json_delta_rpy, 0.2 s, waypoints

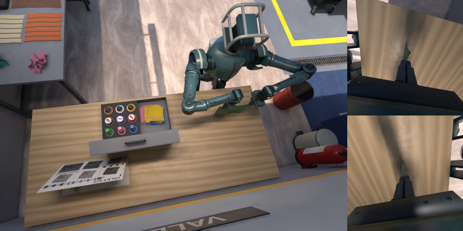R 328 -41 158, 0 0 -100, -100 4 0, 2. L 335 165 158, 0 0 -100, 100 -3 0, 2. Base. Camera 678 -597 1287, -29 16 -94, 20 98 10

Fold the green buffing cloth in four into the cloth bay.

{"right": {"position": {"x": 0.1, "y": 0.0, "z": 0.0}, "grip": 0.03}, "left": {"position": {"x": 0.3, "y": 0.0, "z": 0.1}, "grip": 0.03}, "base": {"forward": -0.1, "left": 0.0, "turn_left": 0.0}}
